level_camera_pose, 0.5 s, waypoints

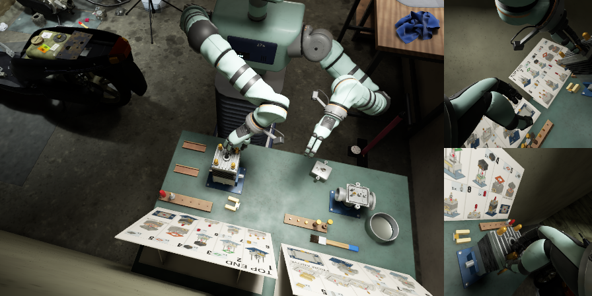R 41 765 394, -1 100 1, -97 -1 -24, 22, tips 13 22 105, 20 57 106, 5 57 105. L 264 727 372, -23 90 -37, 46 43 78, 37, tips 12 -14 105, 17 -64 105, 4 -64 106. Base. Camera 969, -1 89 46, 100 1 0
R510691349499600501403499476022t500500500i500500500m500500500 L566682343477590463546543578037t500500500i500500500m500500500 B500500500

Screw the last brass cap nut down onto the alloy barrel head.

R510691349500600501460500408022 L566682343478590463546543578038t500501500m500501500
